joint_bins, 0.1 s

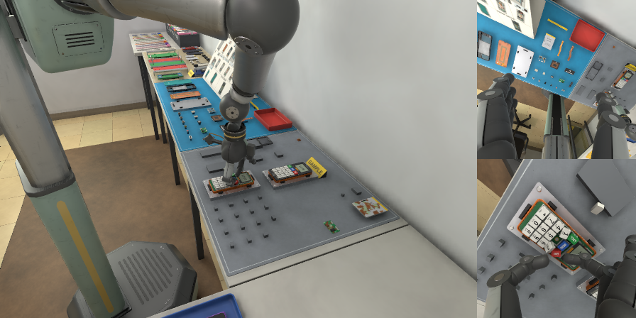R joints 79 75 -122 123 -54 -25 105, 310 -359 38, 1 0 -100, 89 45 1, 20, tips 0 -20 129, 23 102 129, 0 18 131, -23 98 133. L joints 130 4 -125 74 -72 47 -115, 595 52 429, 0 0 -100, 0 -100 0, 126, tips 0 76 145, 23 -74 147, 0 -74 147, -23 -74 147. Torso joints 882. Base. Camera -113 -866 557, 54 63 -56, 76 -65 0

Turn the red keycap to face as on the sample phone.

127 129 128 128 130 127 107 40 128 128 128 128 128 128 128 128 128 128 128 128 128 128 128 128 128 128 128 255 128 128 128 128 128 128 128 128 128 128 128 128 128 128 128 128
